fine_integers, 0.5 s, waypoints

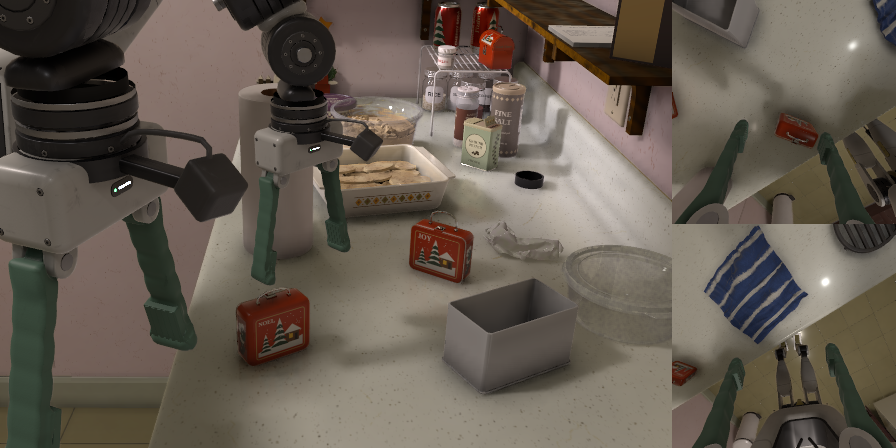R 434 12 262, 0 0 -100, 0 -100 0, 124. L 365 452 135, 3 -1 -100, -39 -92 0, 108. Camera 709 -306 560, -34 84 -42, 93 38 2
43372,1178,26176,-31415,3,-2,12400,36473,45234,13549,30781,-6225,459,10800

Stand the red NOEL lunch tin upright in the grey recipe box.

43356,1152,26185,-31415,3,-16,12400,33145,43389,11997,29865,-9285,527,10800
